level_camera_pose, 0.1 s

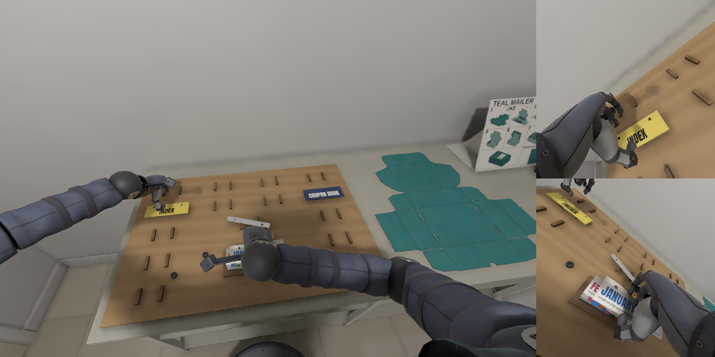R -45 596 261, -1 100 -1, -13 1 99, 24, tips 16 20 106, 16 74 107, 6 43 69, -10 41 61, -21 39 56. L -358 607 464, 0 100 0, 13 0 -99, 37, tips 15 -11 113, 15 -83 114, 6 -43 74, -10 -41 66, -22 -39 59. Base. Camera 1550, 0 73 68, 100 0 0
R489649315499600499487501599024t500500500i500500500m500500500r500500500l500500500 L410652366500600500513500401037t500500500i500500500m500500500r500500500l500500500 B500500500

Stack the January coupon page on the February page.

R485651318498600499487501599023t500501500i500499500m500500501 L411652366500600500513500401037i500500501m500500499r500500499l500500499
